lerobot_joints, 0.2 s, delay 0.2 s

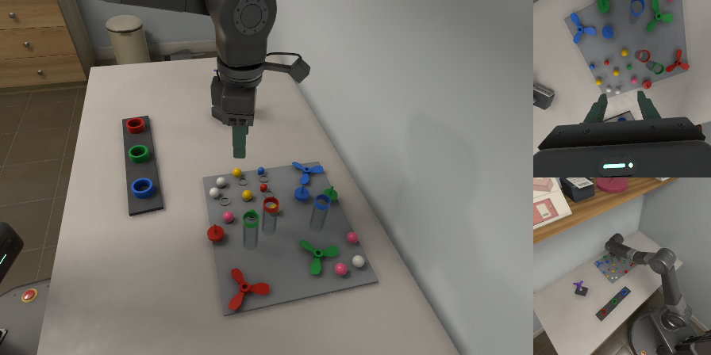R joints -26 43 60 0 77 26, 625 209 193, -1 0 -100, 0 -100 0, 54. Torso joints 400. Base. Camera 670 -244 573, 1 69 -72, 100 4 5
{"j1.pos": -26.3, "j2.pos": 43.2, "j3.pos": 59.7, "j4.pos": 0.4, "j5.pos": 77.2, "j6.pos": 26.2, "grip.pos": 49, "t1.pos": 399.8, "forward.pos": 0.0, "left.pos": 0.0, "turn_left.pos": 0.0}

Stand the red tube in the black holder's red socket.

{"j1.pos": -19.8, "j2.pos": 50.1, "j3.pos": 55.4, "j4.pos": 0.2, "j5.pos": 74.5, "j6.pos": 19.7, "grip.pos": 49, "t1.pos": 399.9, "forward.pos": -0.2, "left.pos": 0.1, "turn_left.pos": 0.0}
